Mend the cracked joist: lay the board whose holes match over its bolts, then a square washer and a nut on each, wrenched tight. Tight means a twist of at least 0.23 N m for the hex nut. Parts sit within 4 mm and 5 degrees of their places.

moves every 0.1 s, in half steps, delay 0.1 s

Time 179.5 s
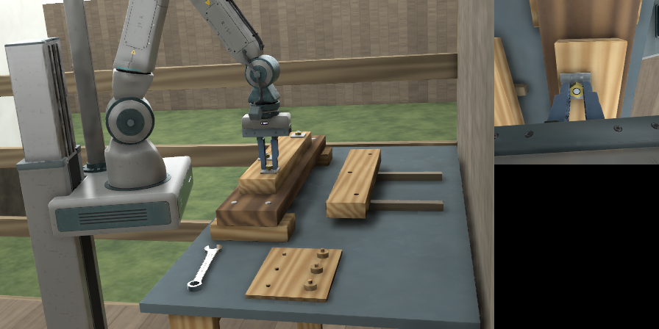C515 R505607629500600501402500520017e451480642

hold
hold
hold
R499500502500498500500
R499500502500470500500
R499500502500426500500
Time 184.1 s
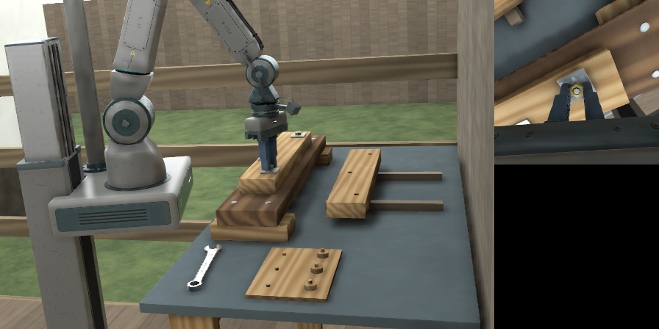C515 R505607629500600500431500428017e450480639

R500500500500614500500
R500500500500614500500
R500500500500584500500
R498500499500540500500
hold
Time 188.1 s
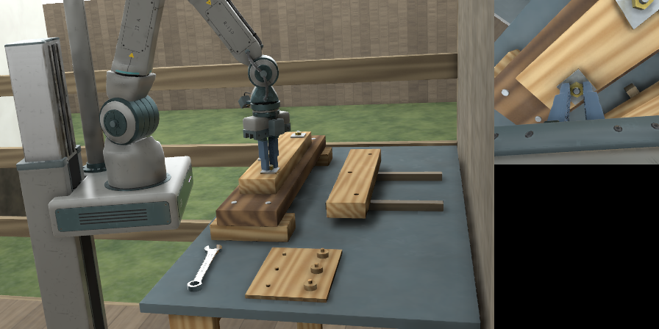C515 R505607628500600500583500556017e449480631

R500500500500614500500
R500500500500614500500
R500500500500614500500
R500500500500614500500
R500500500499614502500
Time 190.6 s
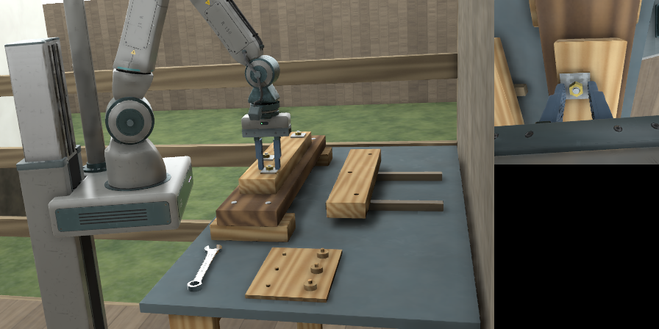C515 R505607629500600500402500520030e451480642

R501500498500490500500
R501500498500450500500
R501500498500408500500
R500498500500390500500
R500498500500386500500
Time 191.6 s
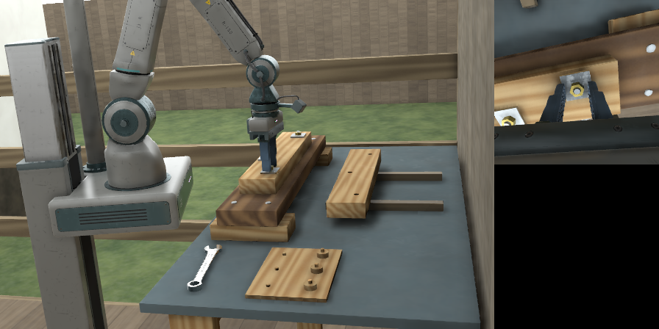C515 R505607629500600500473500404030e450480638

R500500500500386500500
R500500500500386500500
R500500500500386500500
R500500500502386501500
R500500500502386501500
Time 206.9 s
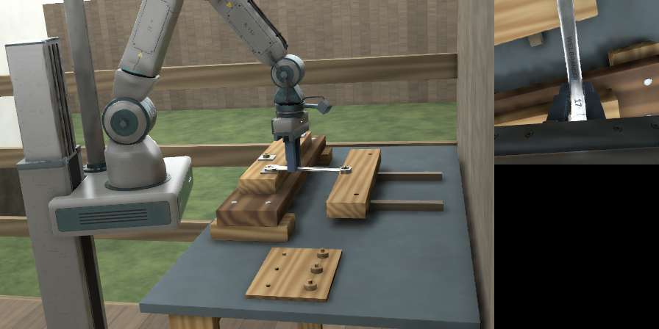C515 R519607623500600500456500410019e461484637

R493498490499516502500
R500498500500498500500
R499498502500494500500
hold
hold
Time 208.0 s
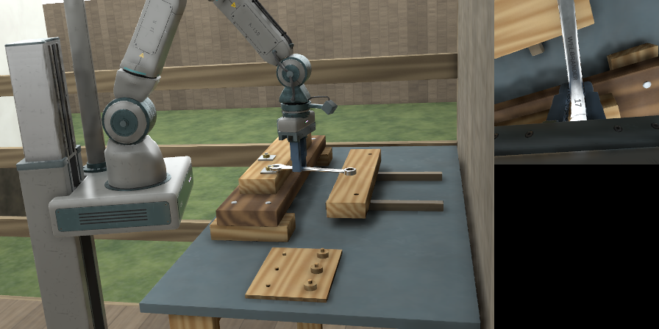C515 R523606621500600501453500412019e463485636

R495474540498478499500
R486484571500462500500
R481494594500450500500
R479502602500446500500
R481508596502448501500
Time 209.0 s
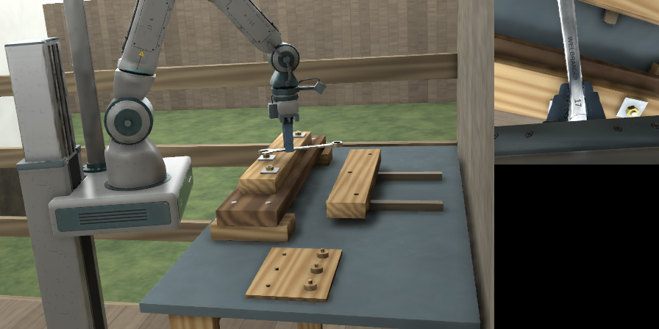C515 R518602652500600500508500400019e456482644

hold
R500498500
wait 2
R506500508
R512502518
R518504532
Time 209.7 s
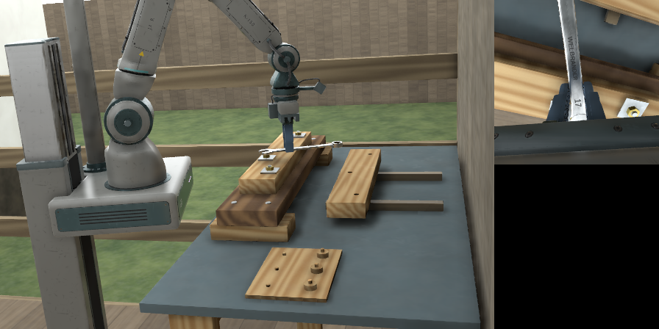C515 R518602652500600500508500400019e457482644

R523506542
R523508542501498498500
R519510535
R510514522
R504518509
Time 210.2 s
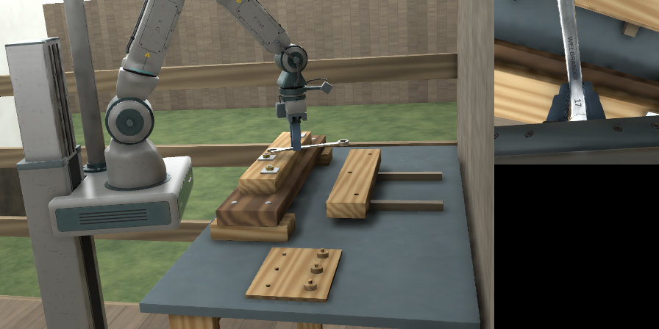C515 R524604662500600500509500400019e462485648

R499512502
hold
hold
hold
hold
R497500497
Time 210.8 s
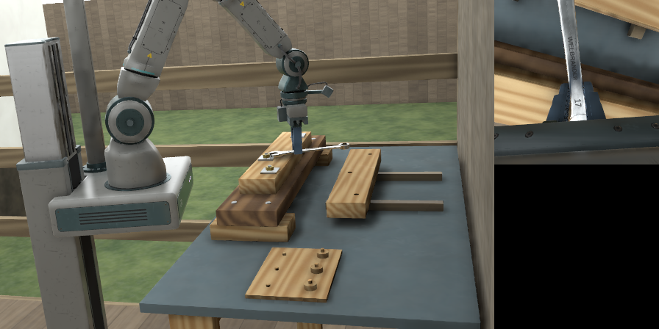C515 R524607663500600500509500400019e464486649

R491500495
R489498495
R489498495
R487500494
R489500495
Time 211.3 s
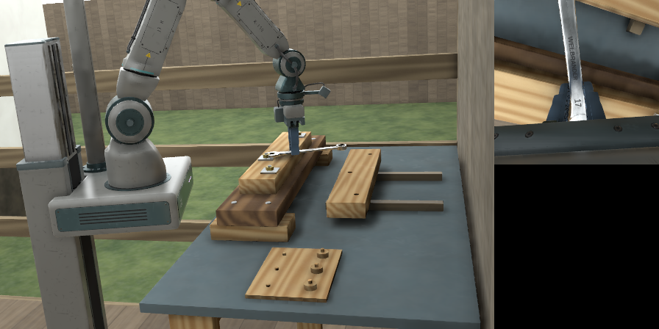C515 R522607662500600500509500400018e463485648

R489498495
R489498495
R491498495
R495500496
hold
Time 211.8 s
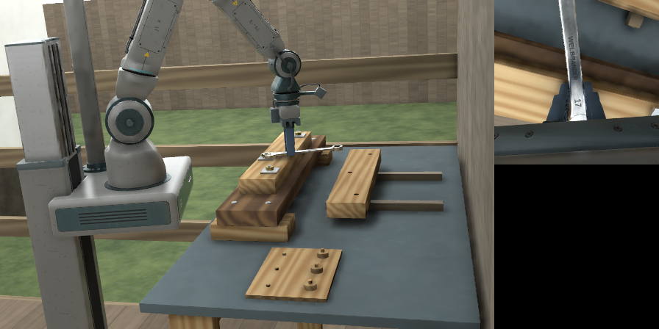C515 R519607661500600500509500400018e461484647

hold
R500498492500512500500
R500498485500524500500
R501500482500530500500
R499500481500532500500
R499500481500532500500
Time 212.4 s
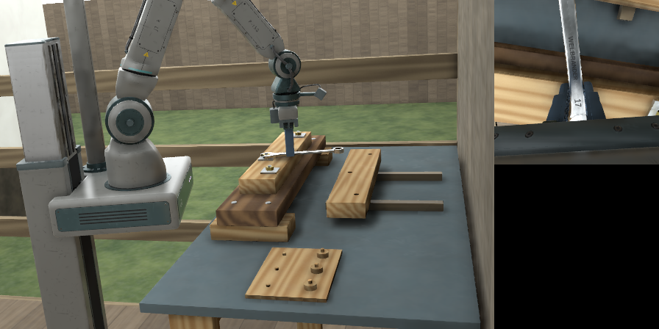C515 R519607659500600500494500400018e460484647

R497500480500532500500
R497500482500532500500
R495500482500532500500
R493498481498534499500
R493500481498532501500
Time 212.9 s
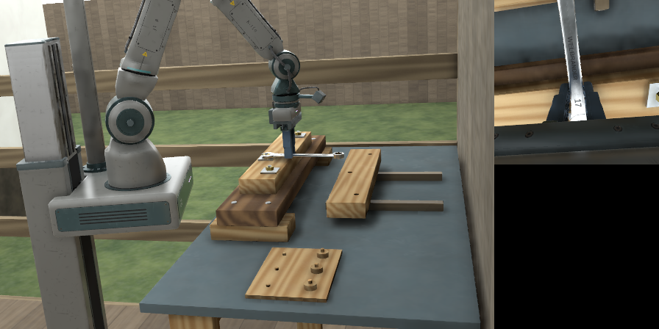C515 R519607655501600501467501405019e459484647

R494500484499526502500
R495500488499520502500
R501500498500500500500
hold
hold
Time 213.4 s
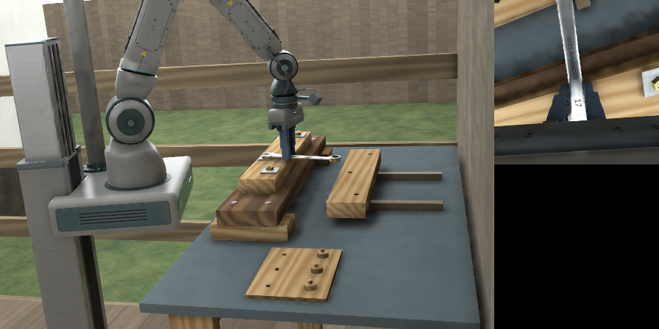C515 R518607652501600501453501412019e459483647

R500498500
hold
hold
R511498499500498500500
R524498496
R526490495
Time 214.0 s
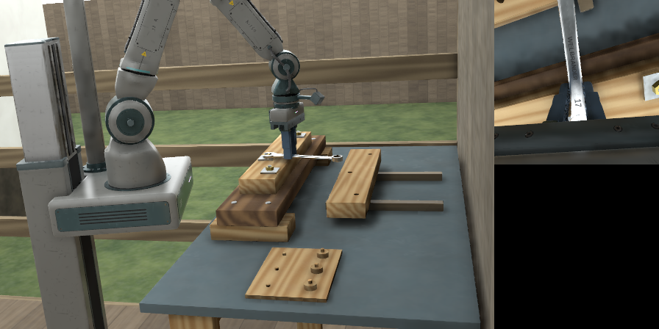C515 R520607652501600500455501411019e459484647

R522478496
R516470511500496500500
R516470532500492500500
R522478562498484499500
R529492587500476500500
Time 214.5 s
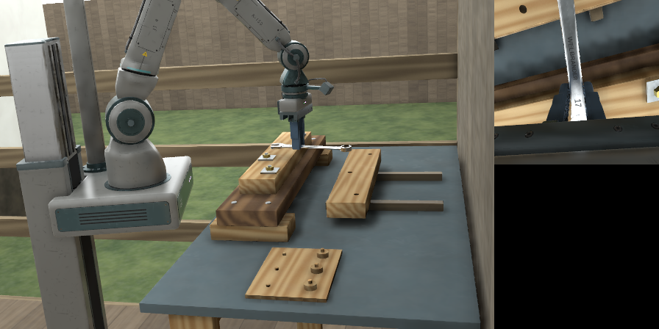C515 R525601656500600500458500409019e460484648

R538502609500470500500
R542504620500468500500
R543504625500466500500
R541506624500466500500
R540504615501468498500
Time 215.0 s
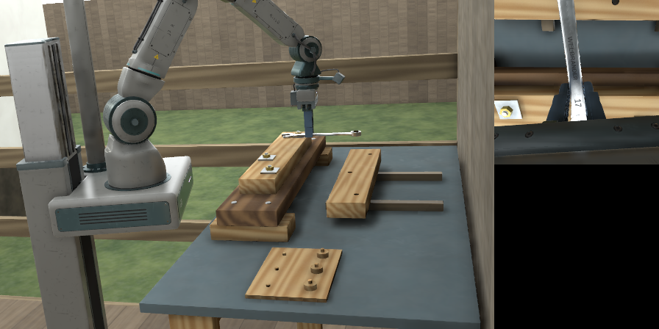C515 R535602686500600500486499401019e469490658

R535502604501472498500
R525502580502478499500
R519504551502486501500
R511500526500492500500
R504498509
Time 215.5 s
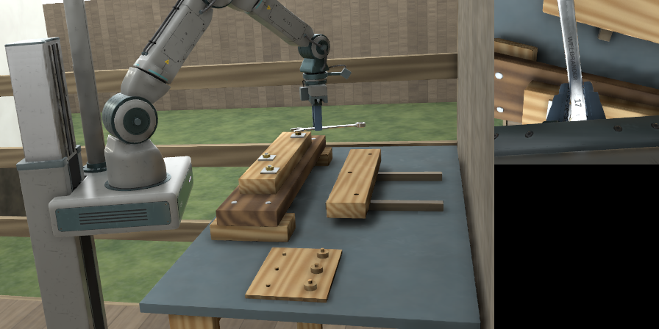C515 R543603708500600500506500400019e478499668

hold
hold
hold
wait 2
R506500508
R512502518
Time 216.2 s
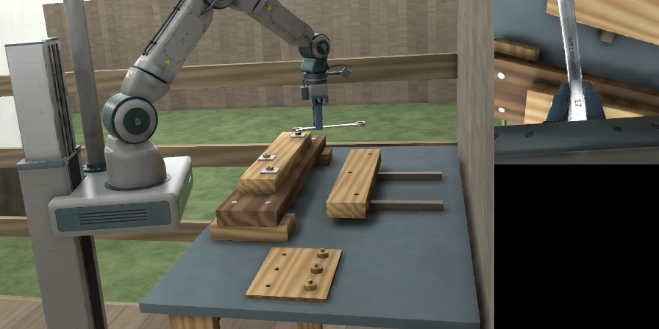C515 R543602709500600499507499400019e478500669

R518504532502498501500
R523506542
R523506542501498498500
R521510535501498498500
R511514520
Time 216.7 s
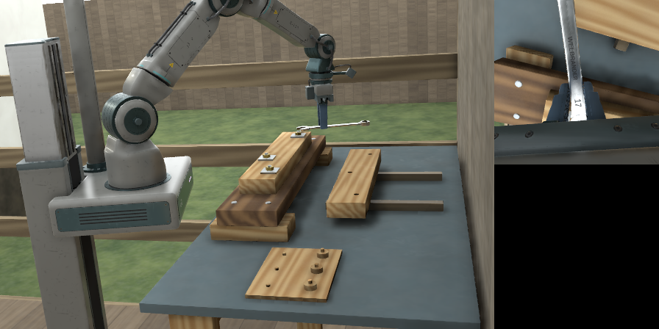C515 R548604717500600500508500400019e482505674

R504518507
R499512502
hold
hold
hold
R498498499
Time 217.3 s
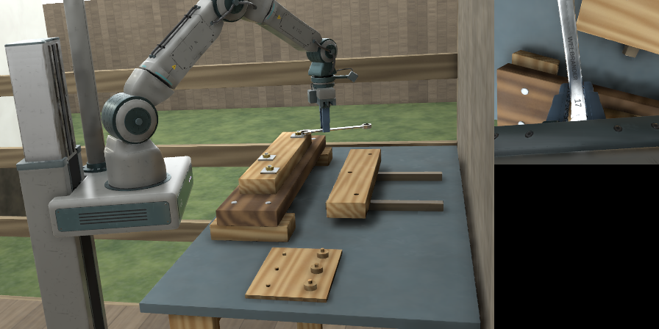C515 R549607720500600500509500400019e484508676

R492500498
R489500495
R489498495
R489498495
R489500495
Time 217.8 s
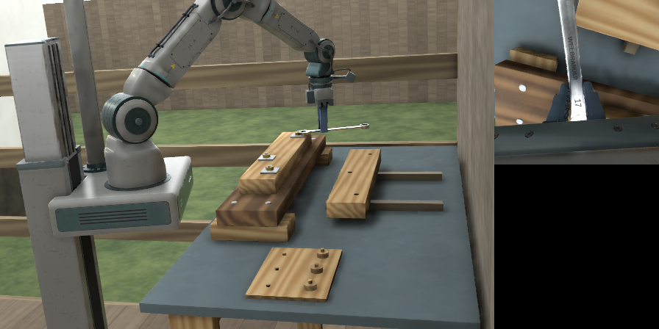C515 R547607719500600501509501400019e483507675

R489500495
R489498495
R489498495
R491498495
hold
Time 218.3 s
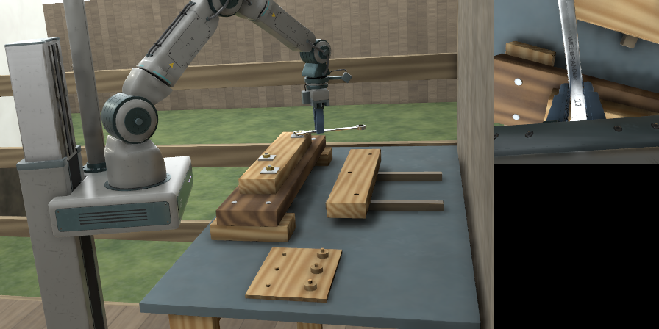C515 R544607718500600501509501400018e481505674

hold
R500500492499512502500
R500500485499524502500
R501498484498530499500
R499498483498530499500
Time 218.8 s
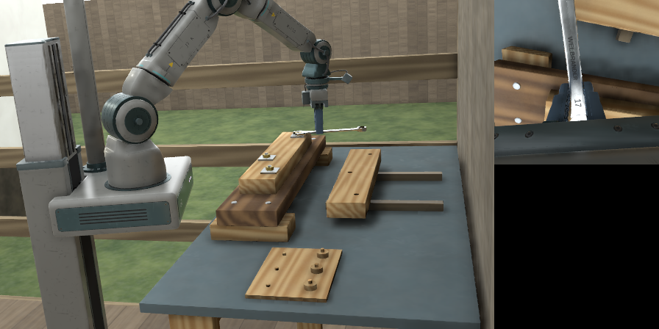C515 R544607716500600500497500400018e481504674

R499500481500532500500
R497500482500532500500
R497498482500532500500
R495498482500532500500
R493498481500534500500
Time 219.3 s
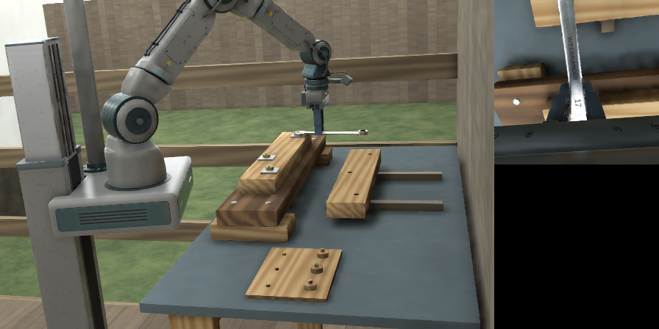C515 R544607712500600500470501405019e479503674

R493500481499534502500
R494500486499526502500
R495498488498518501500
R501498502500494500500
hold
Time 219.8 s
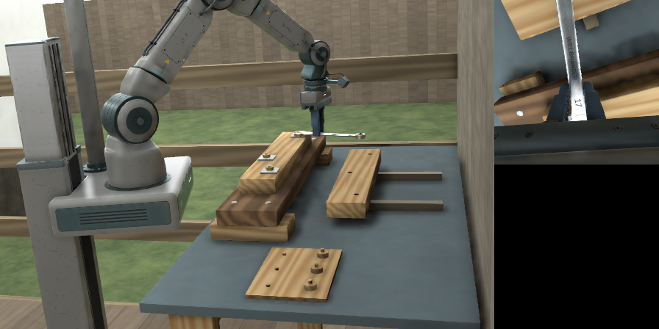C515 R543607709501600500452501412019e477501674

hold
hold
hold
R513498498
R526498495
R529488494
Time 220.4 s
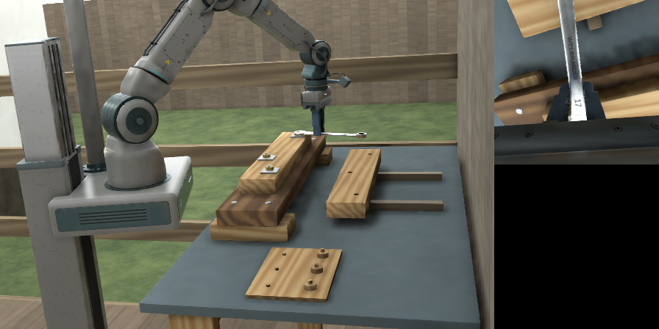C515 R544607710500600501456501410019e478502674

R518478495
R503464488501502498500
R491458479501506498500
R475470455500512500500
R462488431499518502500
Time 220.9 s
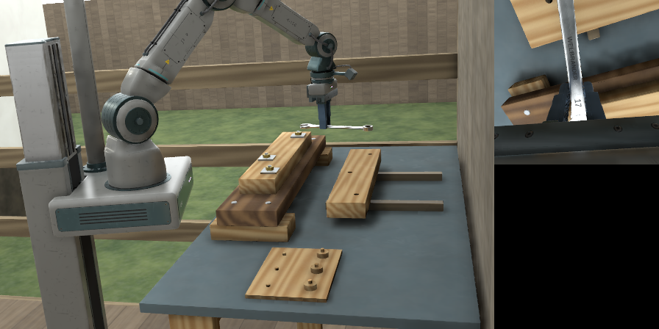C515 R547601707501600501455501411019e477500672

R451498411500522500500
R442498396500526500500
R436496390498528499500
R438496391498528501500
R438498391499528502500
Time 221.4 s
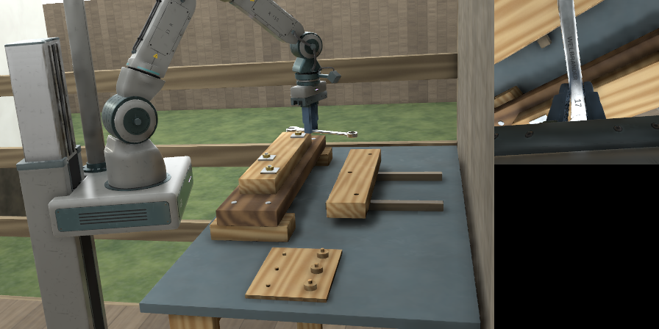C515 R534599683501600501437501422019e466489661

R438498389499528502500
R436498388500528500500
R438496391498528499500
R438498391498528501500
R438498391499528502500
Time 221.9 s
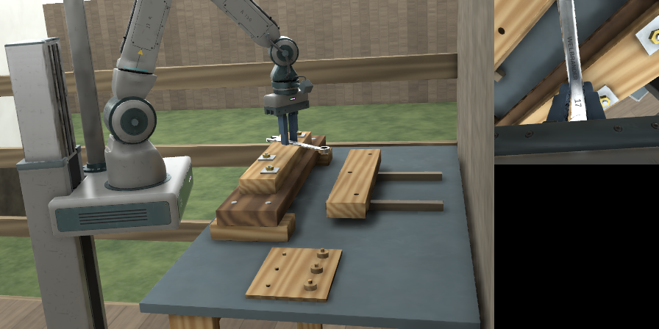C515 R517599654501600501419501441019e452481648

R440498391500528500500
R440498391498528499500
R438500391498528501500
R438504389499528502500
R440508389500528500500
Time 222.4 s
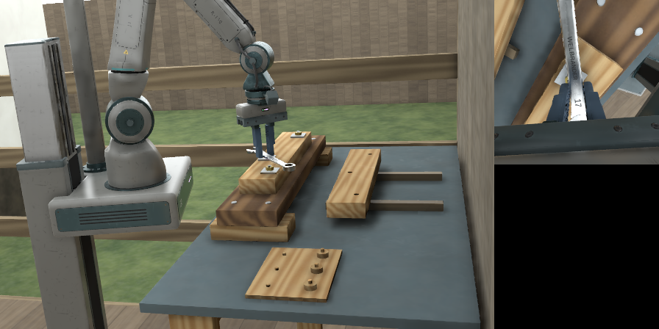C515 R501599624501600500407501464019e440477640

R440510391498528499500
R440514391498528501500
R440522391499528502500
R443532392499526502500
R443538394498526499500
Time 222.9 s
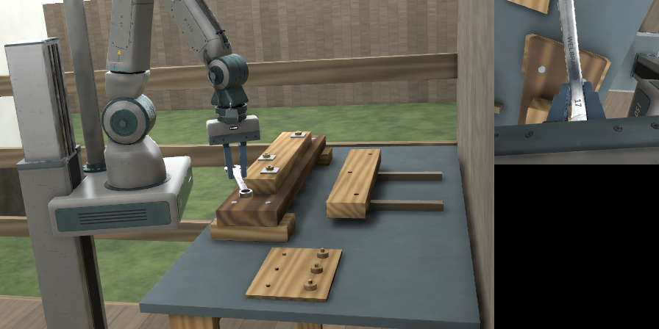C515 R484602596501600501401501490019e440478633

R444542397498526499500
R448548404499524502500
R459564424499518502500
R471578448498514499500
R484586470498508499500
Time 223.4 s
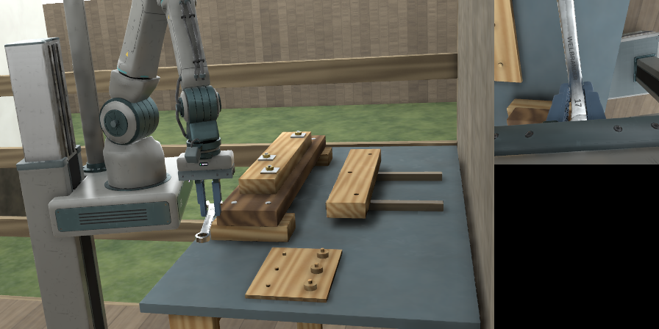C515 R471615570500600501401500512019e456485618

R494584486
R499566496
R500542500
R499518502
hold
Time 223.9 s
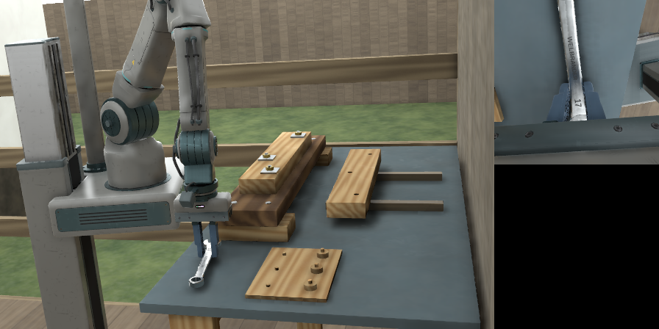C515 R468634566500600500401500515019e464495601

hold
R500498500500502500500
R500500500
R500502500500500500500
R500506500
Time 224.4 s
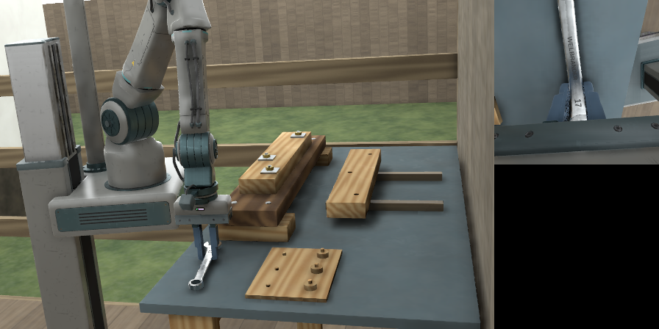C515 R468635566500600500401500516019e464495600

R500510500
R502512501
R500508500
R500500500
hold
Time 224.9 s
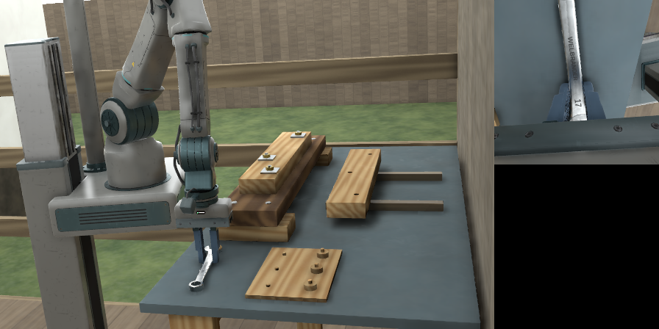C515 R468637566500600500401500515018e465496598

hold
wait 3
R500500500500500500522
hold
hold
hold
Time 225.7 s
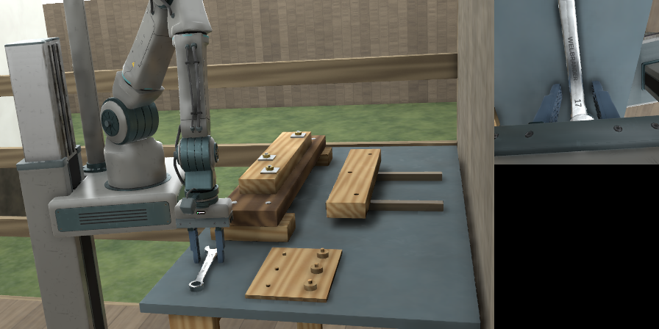C515 R468637566500600500401500515040e465496598

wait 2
R499488502
R499472502
R500452500
R500434500
R500416500
